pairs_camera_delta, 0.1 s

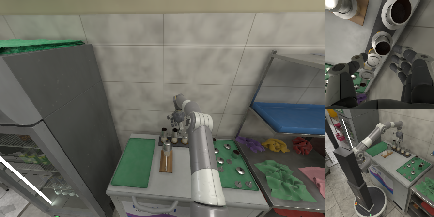R 132 167 1062, 2 82 56, -27 -54 80, 65, tips 0 -45 176, 30 42 178, 0 43 178, -30 43 178. Base. Camera 901, 0 -84 -54

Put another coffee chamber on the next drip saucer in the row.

position x=+47 y=+3 z=-16 rotation rx=-0.2 ry=+0.0 rz=+0.1 grip=-1 thumb thumb_x=+0 thumb_y=+1 thumb_z=+0 index index_x=+0 index_y=+0 index_z=+0 middle middle_x=+0 middle_y=+0 middle_z=+0 ring ring_x=+0 ring_y=+0 ring_z=+0 | base forward=+0 left=+0 turn_left=+0.0
